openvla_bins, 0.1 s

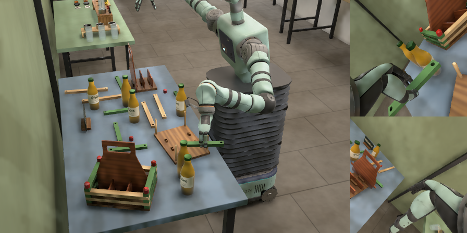R -161 -604 2149, 1 84 55, -96 16 -23, 81, tips 13 -10 103, 18 89 104, 3 90 105. L 107 103 1498, 1 84 55, 4 -55 84, 15, tips 14 -24 104, 18 -52 105, 3 -52 105. Base. Camera 1019, -1 -84 -54

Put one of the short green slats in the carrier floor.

128 128 128 128 128 128 255 128 128 128 128 128 128 128 128 128 123 122 132 128 116 120 1 128 128 128 128 128 128 128 128 128 128 128 128
